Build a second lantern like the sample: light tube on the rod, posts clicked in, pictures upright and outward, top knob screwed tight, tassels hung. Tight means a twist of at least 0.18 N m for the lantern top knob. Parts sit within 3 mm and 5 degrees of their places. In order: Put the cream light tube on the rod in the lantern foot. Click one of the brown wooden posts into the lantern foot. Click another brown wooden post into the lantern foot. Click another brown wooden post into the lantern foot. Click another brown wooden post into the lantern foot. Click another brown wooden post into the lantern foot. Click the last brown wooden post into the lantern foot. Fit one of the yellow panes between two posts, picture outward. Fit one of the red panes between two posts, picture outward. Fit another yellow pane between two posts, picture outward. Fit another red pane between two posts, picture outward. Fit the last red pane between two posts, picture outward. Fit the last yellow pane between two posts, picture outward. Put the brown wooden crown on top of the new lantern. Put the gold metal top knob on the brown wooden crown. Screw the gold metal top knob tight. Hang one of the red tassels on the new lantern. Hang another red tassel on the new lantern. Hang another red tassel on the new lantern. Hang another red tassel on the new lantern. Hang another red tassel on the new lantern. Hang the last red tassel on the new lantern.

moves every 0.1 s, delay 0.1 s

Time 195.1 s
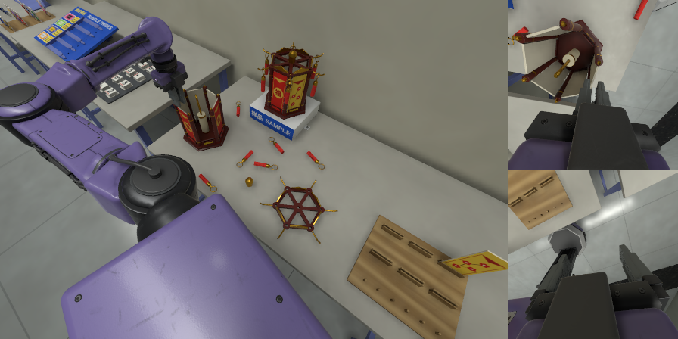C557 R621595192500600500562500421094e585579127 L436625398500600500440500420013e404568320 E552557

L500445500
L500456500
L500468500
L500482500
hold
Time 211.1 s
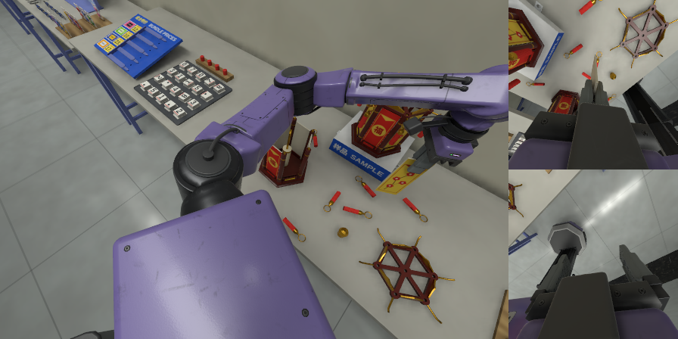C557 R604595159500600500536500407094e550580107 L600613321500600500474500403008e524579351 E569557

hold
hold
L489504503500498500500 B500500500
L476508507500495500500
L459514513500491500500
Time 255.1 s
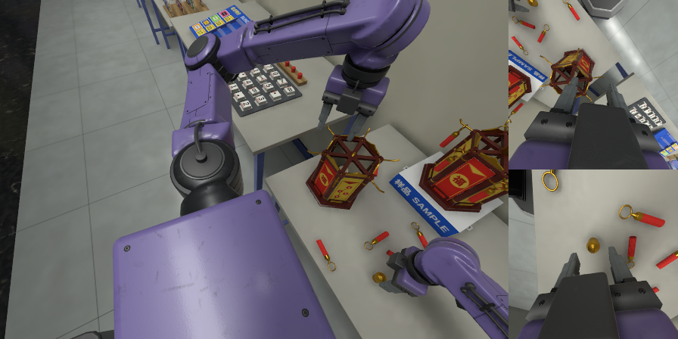C557 R593665266500600500558500582056e599581188 L544590334501600500414501552056e476570363 E569557

L462507552500535501500
L469517542500533501500
L478525530501531500500
L488529517501525500500
L494526508501518500500
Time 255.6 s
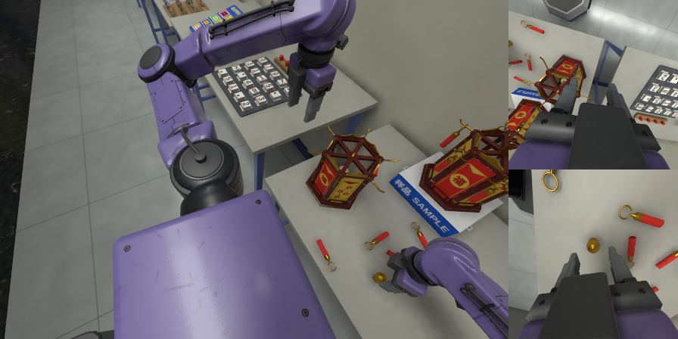C557 R593665266500600500558500581056e599581188 L530597353500600500453500588056e453572357 E569557

L498517503500510500500e492501495
Le497499498
hold
hold
hold
R500508500
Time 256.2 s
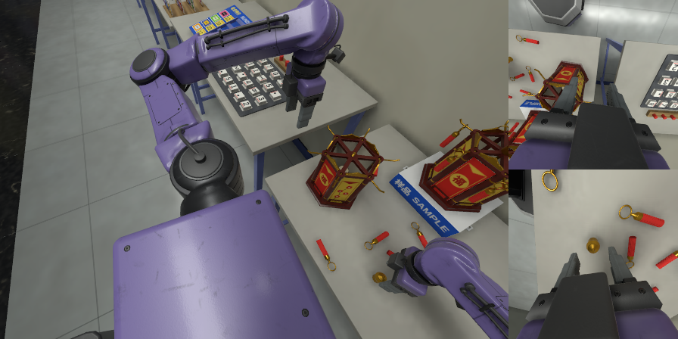C557 R593665266500600500558500581056e599581188 L529603355500600500464500593056e448573355 E569557

R499517500
R499526500500500501500
R499528500
R500526500
R500521500
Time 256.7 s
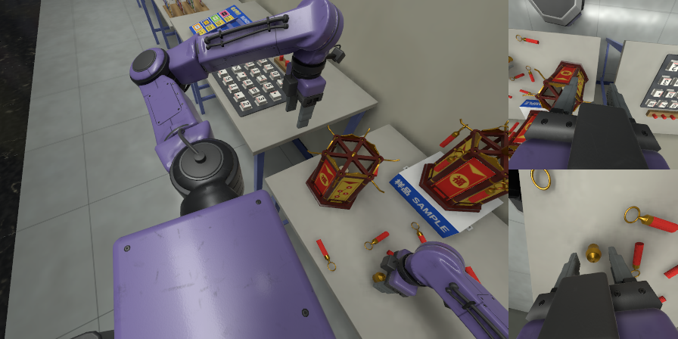C557 R593674266499600500558501581056e598585189 L529603355500600500464500593056e448573355 E569557

R500512499
R500505500501500500460
R500500500501500500460
R500500500500500500460
R500500500500500500490
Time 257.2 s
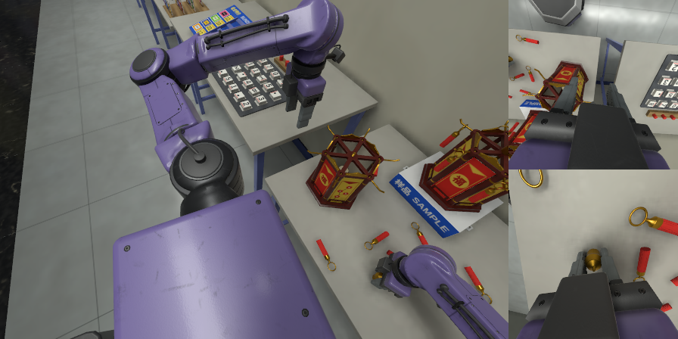C557 R593679266499600500558500581029e598587190 L529603355500600500464500593056e448573355 E569557

R500498500500500500490e500502498
R500488499500500500490e502495494
R500475496e504486492
R501459491e506475485
R501447486e506469480
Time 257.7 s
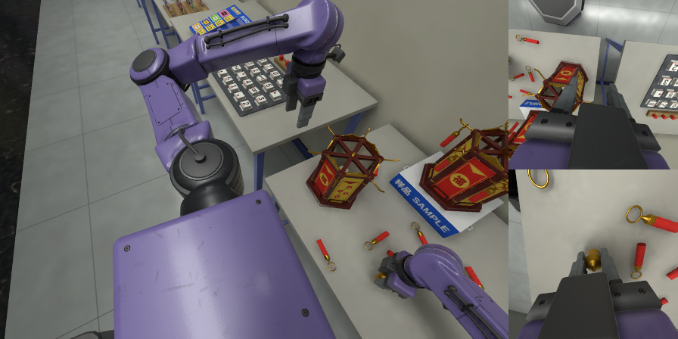C557 R593673265500600500558500581029e598585189 L529603355500600500464500593056e448573354 E569557

R502438482e505464474 Le499498499
R502434480e502461474 L500500499
R502432480e500461473 Le501500499
R501432480e497463474
R501435481e495465476
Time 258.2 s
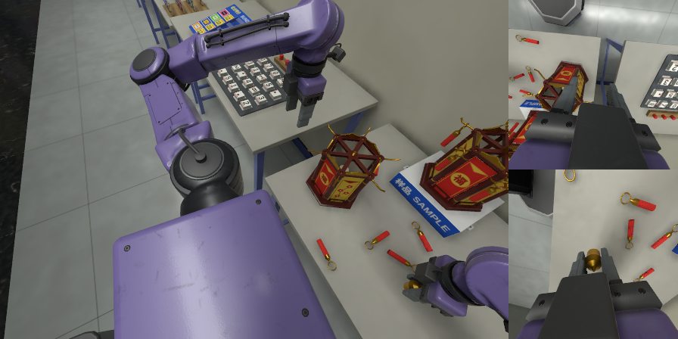C557 R594643257500600501558499581029e600569177 L529602355500600500464500593056e449573355 E569557

R501442482e493469478
R501453486e493475484
R501466490e494481489
R501481495e497490495
hold
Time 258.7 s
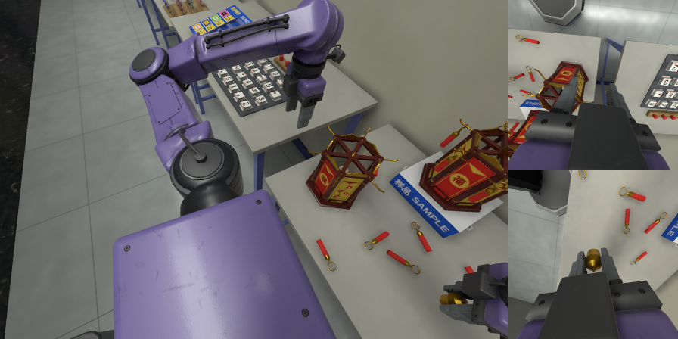C557 R595621250500600500558500581029e598556167 L529603355500600500464500593056e448572355 E569557

hold
hold
hold
B501500503
B504500513
B507500528
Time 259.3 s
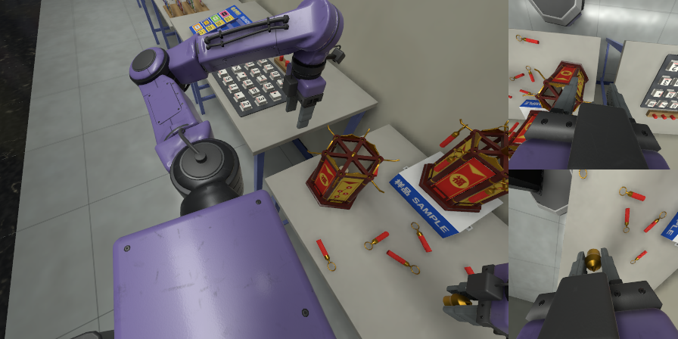C557 R595620250499600500558500581029e598555168 L529603355500600500464500593056e448572355 E569557

L500501501 B511500543
R500500502 L499501502 B514501555
B517501564
R500500502 L499500501 B518501570
B519501572
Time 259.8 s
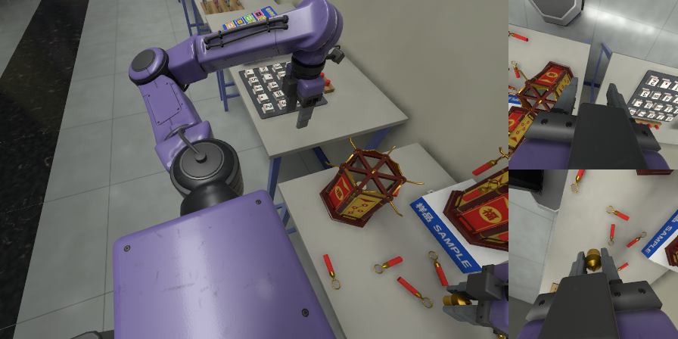C557 R595620250499600500558500581029e597555167 L528603355500600500464500593056e448572354 E569557

B519501573
R499499500 L499500500 B518501570
B516501564
B514501554
L500499499 B511501542
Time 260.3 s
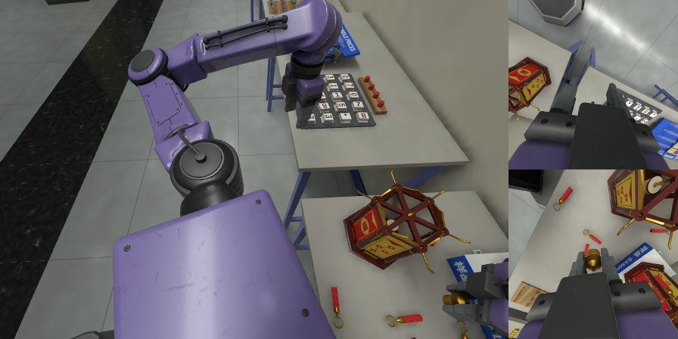C557 R594620250499600500558501581029e597555167 L528603355500600500464500593056e447572354 E569557

R500500498 B508501528
B504500513
R500500497 L501499498
hold
hold
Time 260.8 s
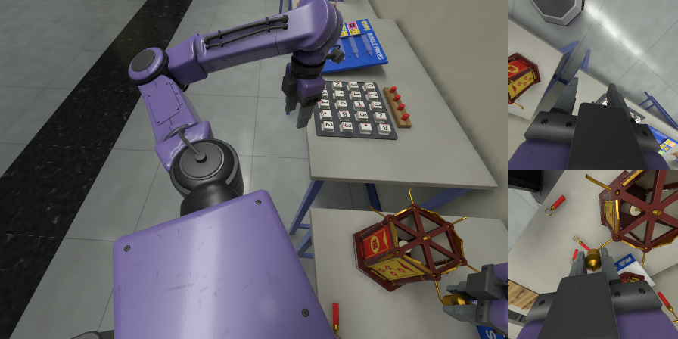C557 R595620250499600500558500581029e597555166 L529603355500600500464500593056e448572354 E569557

R500499500
hold
hold
L500500500
hold
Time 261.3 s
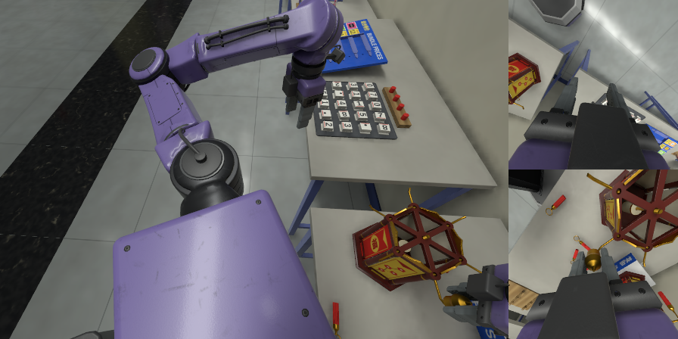C557 R595620250499600500558500581029e597555166 L529603354500600500464500593056e448572354 E569557

hold
hold
E498500
E483500
E457500
E424500
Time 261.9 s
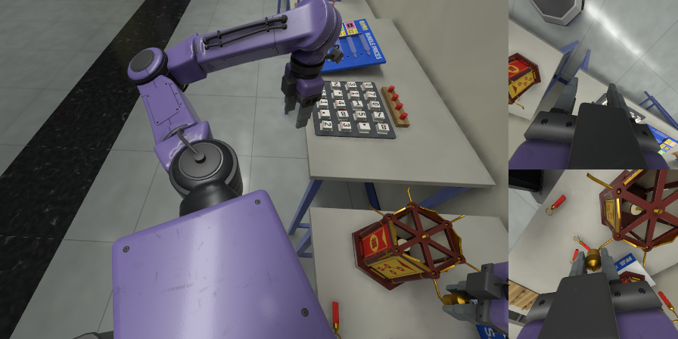C557 R594620251499600500557500582029e598555168 L527603355500600500463500593056e446572354 E568557

E394500
E369500
E352500
E343500
E344500
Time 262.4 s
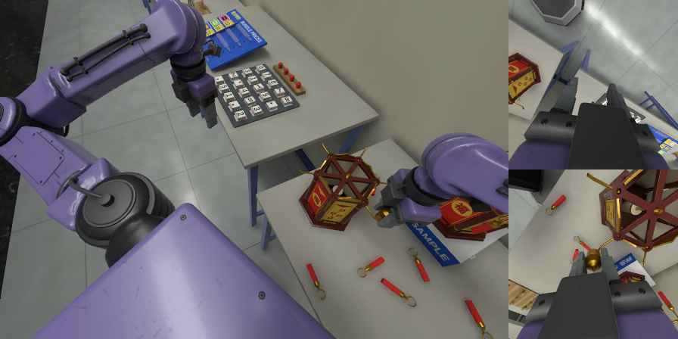C557 R570620298499600500504500600029e617555229 L457603350500600500419500559056e390572306 E536557

E355500
E374500
E402500
E435500
hold
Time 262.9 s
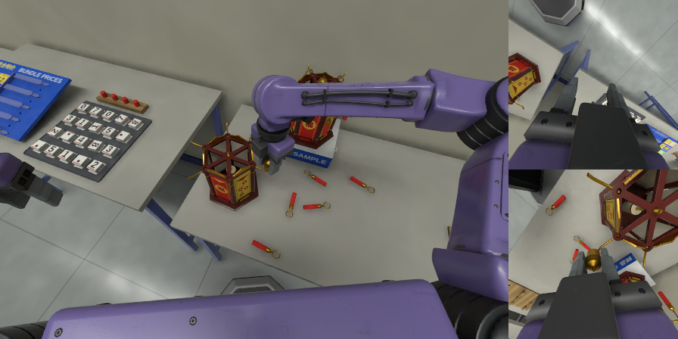C557 R506620327500600499435500576029e587555309 L388603288500600500401500488056e369572210 E493557

hold
hold
hold
hold
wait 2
R491498503500496500500
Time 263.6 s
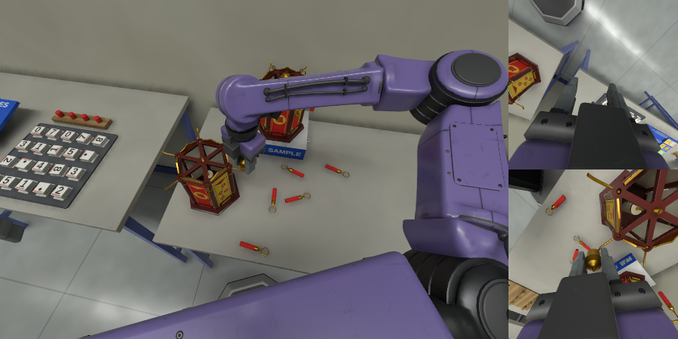C557 R495620327500600499426500568029e578555319 L382603275500600500403500476056e373572195 E486557

R481496507500491500500
R468493513500485500500
R458492517501481500500
R450490519501478500500e451508506
R448489520501477501500e448512504
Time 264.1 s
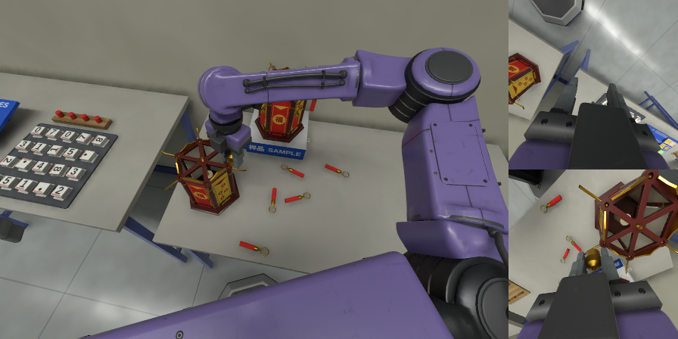C557 R484618331500600499416501554029e567555321 L382603275500600500403500476056e372572195 E486557

R453491518501478501500
R461493515501482501500
R474499511501488501500
R484504507501492501500
R493506503
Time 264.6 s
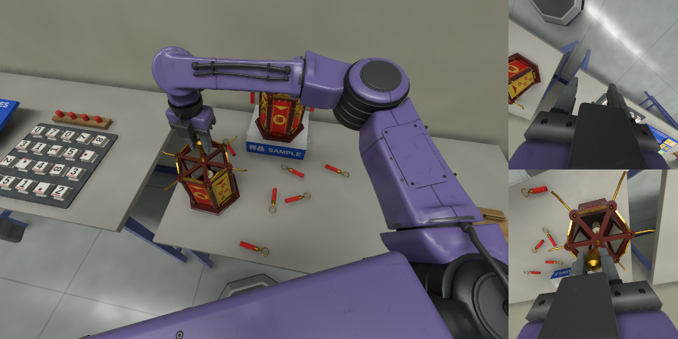C557 R464615339501600500403501526029e546559321 L382603275500600500403500476056e373572195 E486557

hold
R500501500500500500500
hold
hold
R500508500499500500500
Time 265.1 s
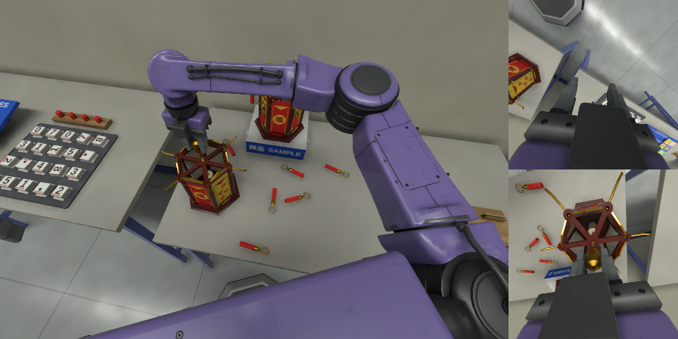C557 R462616340500600500403500523029e544561321 L382603275500600500403500476056e373572195 E486557

R501516500
R501522500499500500500
R501521500499500500500
R501517500e500514502
R500512500e501510501
